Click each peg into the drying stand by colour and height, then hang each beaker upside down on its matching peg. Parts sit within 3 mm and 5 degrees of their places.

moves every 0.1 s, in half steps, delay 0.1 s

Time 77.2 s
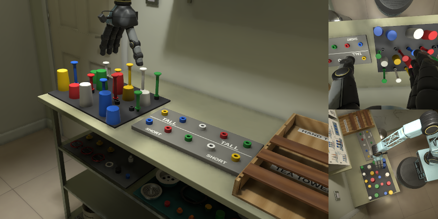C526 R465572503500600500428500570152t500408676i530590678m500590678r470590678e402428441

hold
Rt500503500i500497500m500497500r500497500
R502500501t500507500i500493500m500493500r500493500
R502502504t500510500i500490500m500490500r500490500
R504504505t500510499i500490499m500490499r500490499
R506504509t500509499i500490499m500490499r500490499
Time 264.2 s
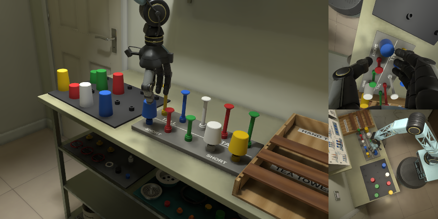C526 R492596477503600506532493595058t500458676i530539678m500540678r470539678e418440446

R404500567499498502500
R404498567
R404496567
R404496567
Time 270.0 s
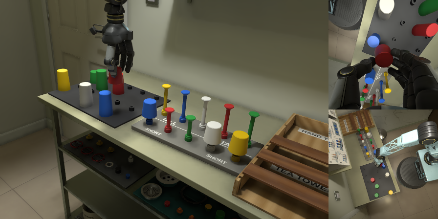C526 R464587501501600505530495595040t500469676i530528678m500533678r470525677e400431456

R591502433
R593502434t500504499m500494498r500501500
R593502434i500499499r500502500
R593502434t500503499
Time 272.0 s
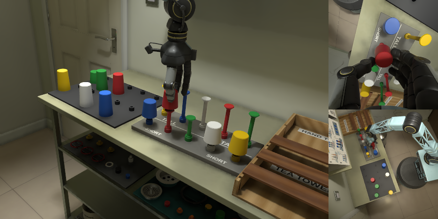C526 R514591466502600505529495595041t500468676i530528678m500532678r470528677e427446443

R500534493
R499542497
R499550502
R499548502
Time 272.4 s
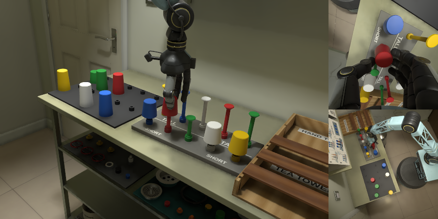C526 R514600465502600507529493595041t500468676i530528678m500532678r470527677e431450442

R498540499
R498530499t500504499m500494499
R500520500t500501500i500499500m500498500
R500512500t500499500i500501500m500501500
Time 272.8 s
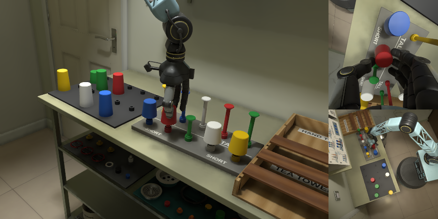C526 R514607465502600507529493595041t500467676i530528678m500533678r470527677e435453442

Rr500501500
Rt500499500i500502500m500501500r500502500
Rt500499500m500501500
Rt500496500i500504500m500503500r500504500
Rt500493500i500508500m500506500r500508500
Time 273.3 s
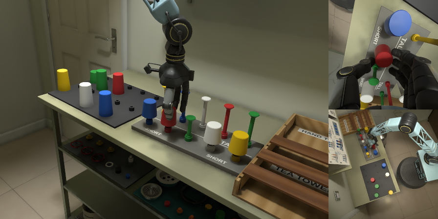C526 R513607465502600507529493595046t500465676i530531678m500535679r470529677e435454442

R500500500t500492500i500509500m500507500r500510501
Rt500495500m500504500
Rm500501500
R500498500m500499500r500502500
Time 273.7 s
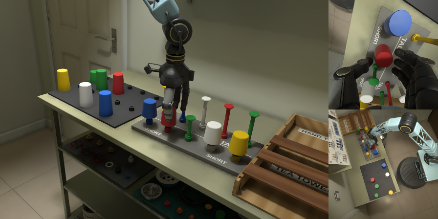C526 R514607465502600507529493595058t500459676i530539678m500540678r470538678e435454442

R500488500
R499476502
R494456506
R487444513
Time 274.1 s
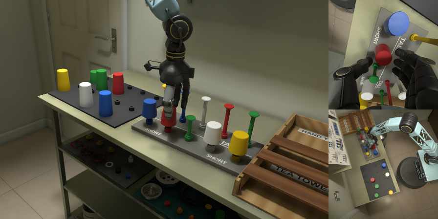C526 R513603465502600507529493595057t500459676i530539678m500540678r470539678e433451442

R470438531
R453444551
R437454569
R428466578
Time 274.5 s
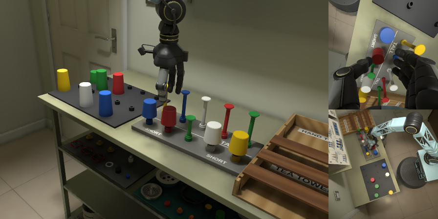C526 R504591474503600507529493595057t500459676i530539678m500540678r470539678e422443445

R423476582
R422484583
R422490583
R424494584
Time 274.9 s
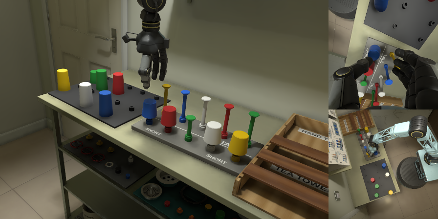C526 R489587491503600507529493595057t500459676i530539678m500540678r470539678e412437452

R423500586499500502500
R423504586
R425508587
R426510585
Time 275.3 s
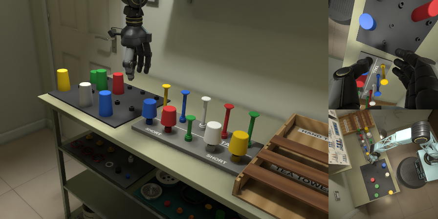C526 R475588507502600506530494595057t500459676i530539678m500540678r470539678e406435459

R426514585e466502552
R426514588500500500500e467506555
R428514589
R427512586
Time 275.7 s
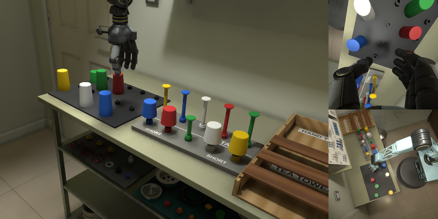C526 R458591527502600506530494595057t500459676i530539678m500540678r470539678e398436472

R427512586
R426510588500500500500
R426510588
R426512588499500502500
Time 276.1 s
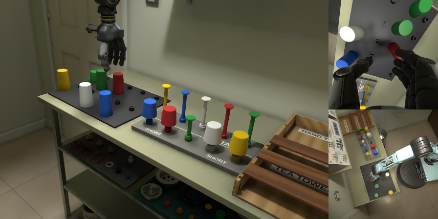C526 R444593543502600505530494595057t500459676i530539678m500540678r470539678e393438479

R429514588
R432516590
R436522592
R441528591
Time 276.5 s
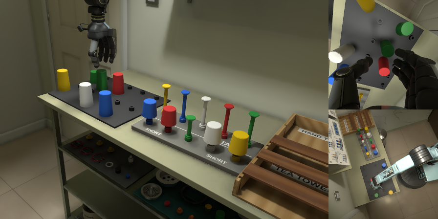C526 R428597564502600505530495595057t500459676i530539678m500540678r470539678e386443493

R450542589
R463550583
R476550570
R487542553
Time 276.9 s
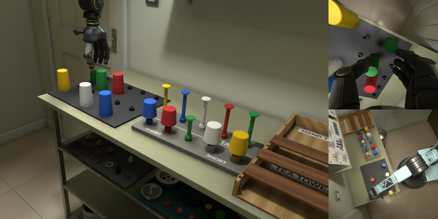C526 R420606581501600504530496595057t500459676i530539678m500540678r470539678e383454506

R493530533
R497518519
R499508509
hold
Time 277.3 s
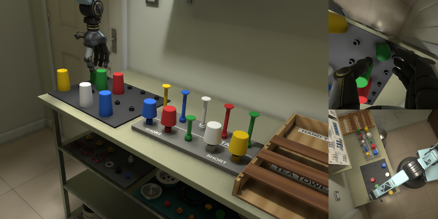C526 R419611586501600505530495595057t500459676i530539678m500540678r470539678e383458511

hold
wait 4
R499508497
R499520497
R498534499
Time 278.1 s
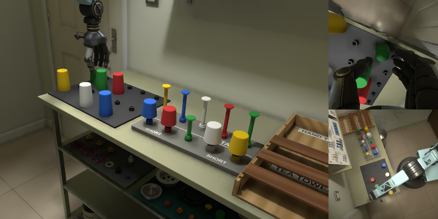C526 R419612586501600505530495595057t500459676i530539678m500540678r470539678e384459511

R500540500t500502500i500498500m500498500r500498500
R500534500t500506500i500495500m500494500r500494500
R500518500i500491500r500495500
R500506500t500506500i500495500m500494500r500495500
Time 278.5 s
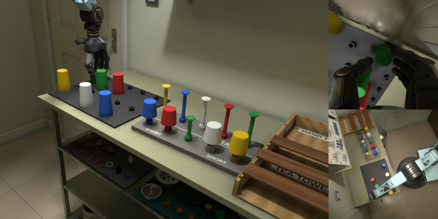C526 R419618586501600505530495595054t500460676i530538678m500538679r470537678e385462514

Rt500506500i500495500m500494500r500495500
Rt500502500i500499500m500499500r500499500
Rt500506498i500497499m500497499r500498499
Rt500511497i500495499m500493498r500495499
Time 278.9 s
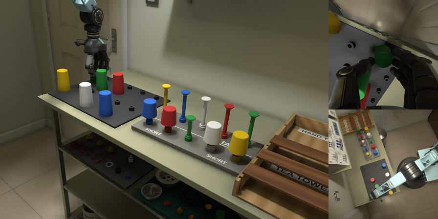C526 R419619586502600505530495595044t500466676i530531678m500533679r470532678e385463514

Rt500515495i500493498m500490497r500493498
Rt500513496
R500490500t500514496i500493499m500486497r500495499
R501476498t500513497
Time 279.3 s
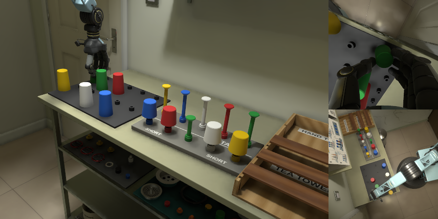C526 R419619586502600505530495595041t500470675i530528677m500534678r470526676e385463514

R502452497
R504432493t500507499i500495499m500488498r500502501
R514412485t500506499i500496499m500491498r500503501
R525402473t500505499i500497499m500492498r500503501
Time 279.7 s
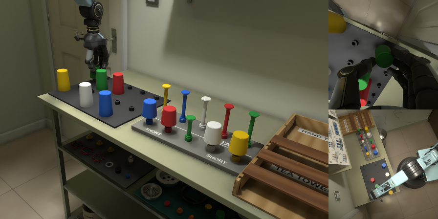C526 R419608585502600505530495595041t500469676i530528678m500534679r470524677e383455507

R540408457i500498499r500502500
R550422442r500502500e504452443
R562442430m500491498r500501500
R567460422
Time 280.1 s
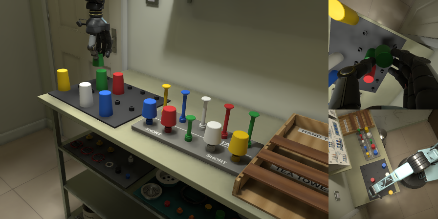C526 R428591576502600505530494595041t500468676i530528677m500534679r470527677e384444495

R574476415
R574486412t500504499m500492498r500501500
R574490412
R572494411497502501500t500505499
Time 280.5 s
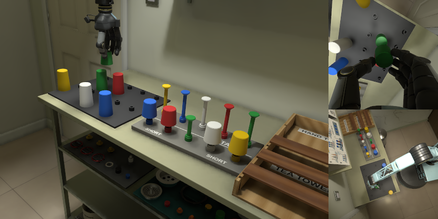C526 R443586558501600505530494595042t500468676i530528677m500533678r470527677e390439484

R572498411t500506498
R570500410t500507498m500491498r500499500
R570502410
R569502409t500507498
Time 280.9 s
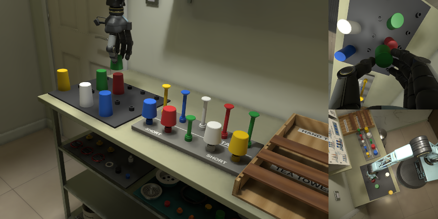C526 R456585542501600505530495595041t500468676i530528677m500533678r470528677e395438478

R569502409
R569500409
R569500409
R569500409
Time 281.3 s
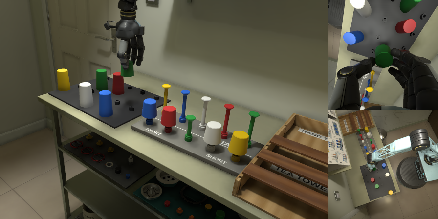C526 R472586521501600505530495595041t500468676i530528677m500533678r470527677e404437467

R570498410
R570496410498502499500
R572496411
R571498412
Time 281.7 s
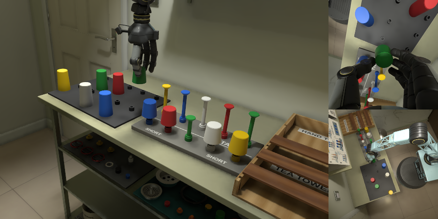C526 R484585504501600504531495595041t500468676i530528677m500533678r470527677e409438460

R574498412e534512465
R574498412e536514466
R574500415e539516466
R574502415e542522465
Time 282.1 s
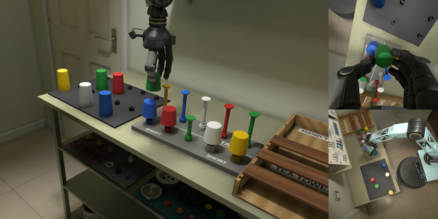C526 R501585484501600504531496595041t500468676i530528677m500533678r470527677e419441451

R577506414e543526466
R578508417501502498500e546530466
R577512421e548534467
R574516426e548536469
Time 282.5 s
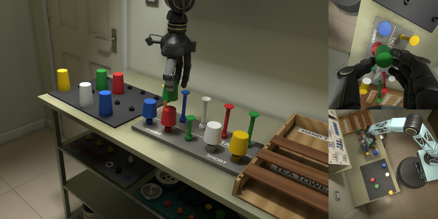C526 R515586469501600504532495595041t500468676i530528677m500533678r470527677e426445445

R562518438e543534473
R549516451e533528478
R532512466t500508498i500497499r500499500e523522486
R520506480
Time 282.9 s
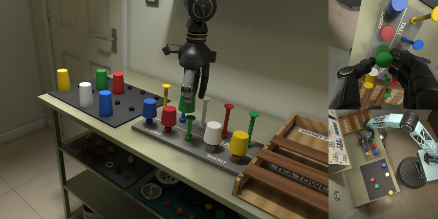C526 R529590454501600505532495595041t500468676i530528677m500533678r470527677e435453439

R508504491
Rt500506498i500498500r500501500
hold
hold
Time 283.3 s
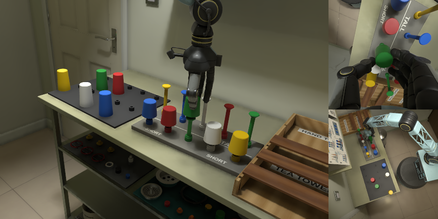C526 R531591452502600505532495595041t500468676i530528677m500533678r470526677e436454438

hold
Rt500508498i500497499r500499500
hold
hold
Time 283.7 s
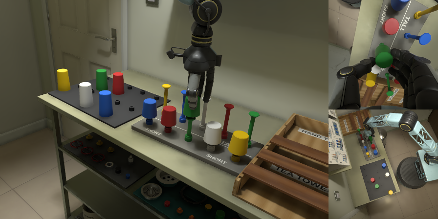C526 R531590453502600505532495595041t500468675i530527677m500533678r470527677e436454438

R499508497503500502500
R500520493506500502500
R500536493
R499546497
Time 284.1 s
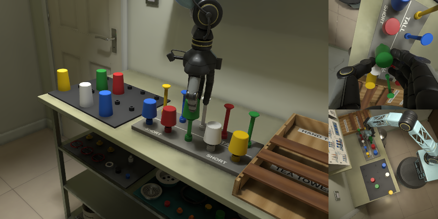C526 R531594452501600507532493594041t500468675i530527677m500533678r470526677e438456436

R499552502
R499552502
R500542500
R497530501t500506499i500498500m500493499
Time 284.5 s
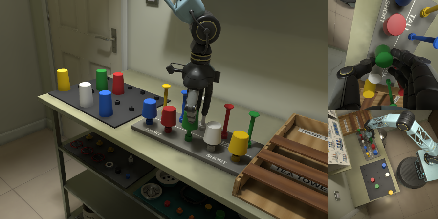C526 R531605452501600507532493594041t500468675i530527677m500533678r470526677e442461436

R500518500t500502500i500499500m500498500
R500512500t500499500i500501500m500501500
Rr500501500
Rt500499500i500501500m500501500r500502500
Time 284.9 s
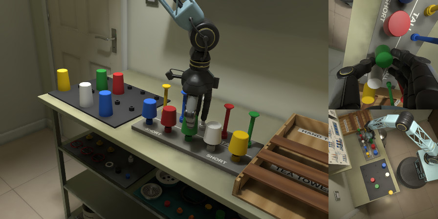C526 R531607452501600507532493594044t500467676i530528677m500535679r470526677e443462436

Rt500499500i500501500m500501500
Rt500497500i500504500m500503500r500504500
Rt500492500i500509500m500507500r500509501
Rt500491500i500509501r500510501
Rt500494500m500503500r500508501
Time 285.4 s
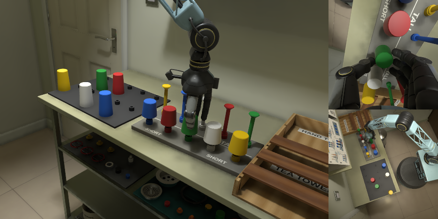C526 R531608452501600507532493594053t500462676i530534678m500539679r470533678e443462436

Ri500504500m500500499
R500498500m500499500
R500490500m500499500
R497478501r500501500
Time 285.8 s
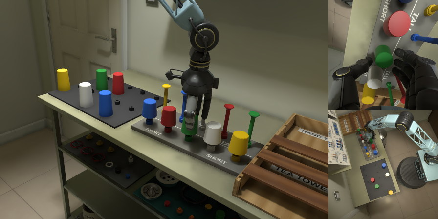C526 R531607452501600507532493594058t500458676i530539678m500540678r470538678e443462436

R493460503
R486446507500498500500
R468440520500496500500
R446444532499492502500
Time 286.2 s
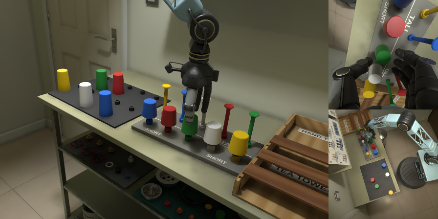C526 R529599453501600507531493595058t500458676i530540678m500540678r470539678e437455437

R426458545499486502500
R414472552499482502500
R409488553500478500500
R406498553500474500500
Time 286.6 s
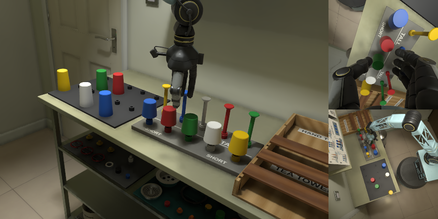C526 R516591461501600507523493597058t500458676i530540678m500540678r470539678e429447439

R405506555499472502500
R406510556497472501500
R406514556499472502500
R408516555500472500500
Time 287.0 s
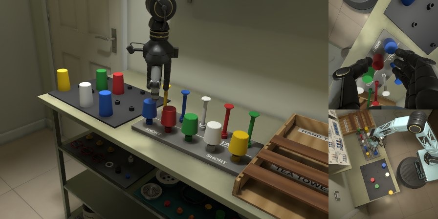C526 R494592474500600506502494600058t500458676i530540678m500540678r470539678e418439443

R408516555500472500500
R406516556499472502500e467484529
R406518556499474502500
R408518555500476500500
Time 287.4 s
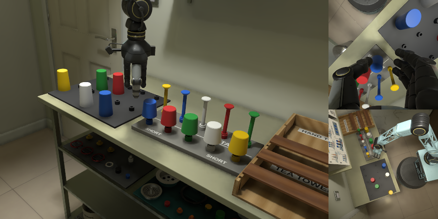C526 R477595483499600505484494599058t500458676i530540678m500540678r470539678e413436446

R410518551500478500500
R416516548500482500500
R430516543500486500500
R445514533499490502500
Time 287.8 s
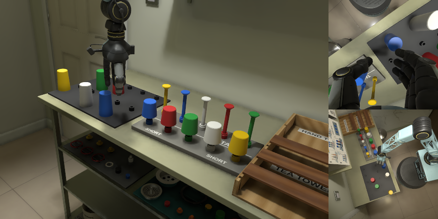C526 R457600496499600505468495594058t500458676i530540678m500540678r470539678e406434454

R464508522
R478506512
R490502505
hold
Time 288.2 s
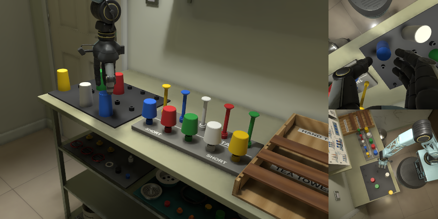C526 R450601500498600504465496593058t500458676i530540678m500540678r470539678e405434456

hold
hold
hold
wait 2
R500510500
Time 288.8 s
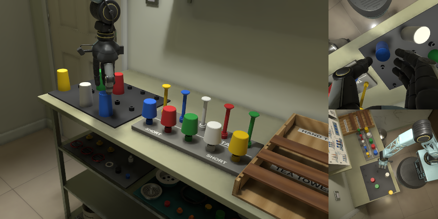C526 R450601500498600504465495593058t500458676i530540678m500540678r470539678e405434456

R502522501
R502536501
R500540500t500502500i500499500m500498500r500498500
R498532499t500505500i500495500m500494500r500495500
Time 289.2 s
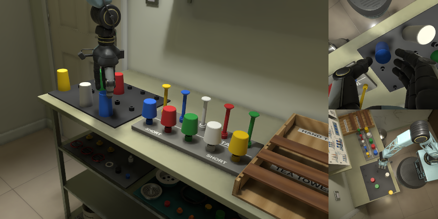C526 R450608500498600504465495593057t500458676i530540678m500539678r470539678e409438459

R500518500t500508500i500492500m500491500r500495500
R500508500t500505500i500495500m500495500r500495500
Rt500505500i500495500m500495500r500495500
Rt500505500i500495500m500496500r500495500
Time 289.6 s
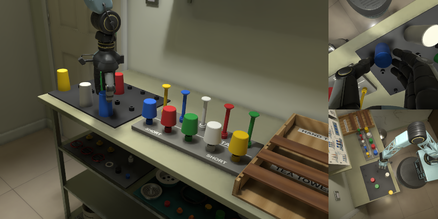C526 R450610500498600504465495593044t500465676i530533678m500532678r470533678e411439460

Ri500499500m500497500r500499500
Rt500509498i500497500m500495499r500497499
Rt500514495i500495498m500491497r500495498
R500498500r500494498
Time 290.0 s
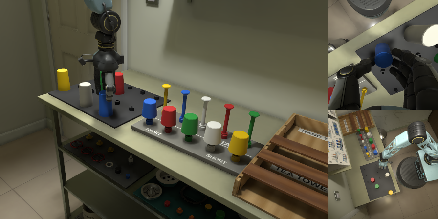C526 R450610500498600504465495593040t500469675i530529677m500533679r470529677e411439460

R500490500t500513497i500494499m500487497r500494499
R501478498m500485496
R508460498
R519444496t500511497m500487497
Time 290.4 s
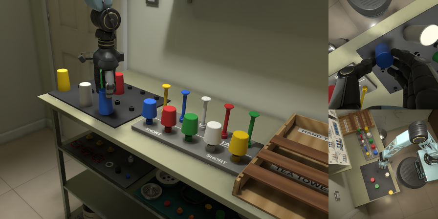C526 R450606500498600504465495593039t500470675i530528677m500533678r470523676e408437458

R542430494t500508498i500496499m500489498r500501501
R561426490t500503499i500499500m500492499r500504501
R580428487t500502500i500499500r500504501
R585434486500502500500i500501500
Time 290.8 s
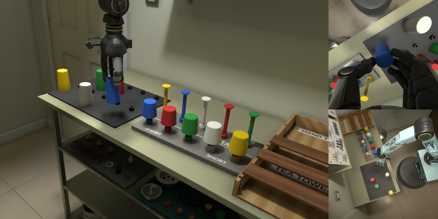C526 R462591498498600504465495593040t500469676i530528678m500533679r470526677e405432451

R588438485i500500499
R589440484t500504499
R591444485t500504499r500501500
R595448485
